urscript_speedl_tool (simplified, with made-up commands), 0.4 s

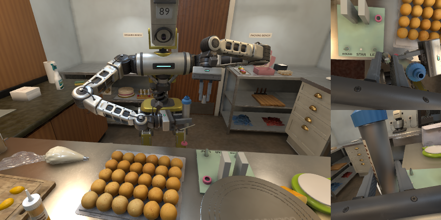R 100 371 681, 99 0 16, 16 0 -99, 33. L 156 260 645, -9 94 -33, -96 1 27, 17. Base. Camera 560, 0 44 90, 100 0 0

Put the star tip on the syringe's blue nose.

right: speedl(in_tool([0.000, 0.000, 0.000, 0.00, 0.00, 0.00]), a=5)
right: rq_move(255)
left: speedl(in_tool([0.003, 0.125, -0.110, 0.00, 0.00, 0.00]), a=5)
left: rq_move(228)
set_base([0.000, 0.000, 0.000])
